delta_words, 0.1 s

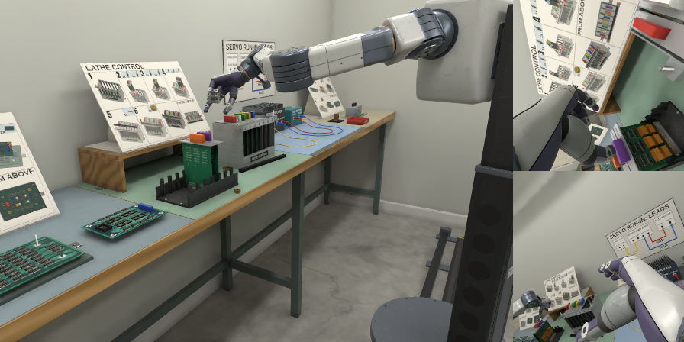R 506 -17 1576, -78 23 -58, -62 -32 72, 96, tips 15 -12 123, 21 106 124, 4 106 125, -13 107 122, -28 104 102. L -132 160 1198, -35 75 -56, 85 0 -53, 43, tips 15 -7 124, 15 -87 126, 7 -43 74, -10 -40 66, -21 -39 60. Base. Camera 1216, 0 29 96, 100 1 0

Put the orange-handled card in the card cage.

R right 0t500500500 L left 22 near 56 tipaway 0 open 1t500500500i500500500m500500500r500500500l500500500 B500500500
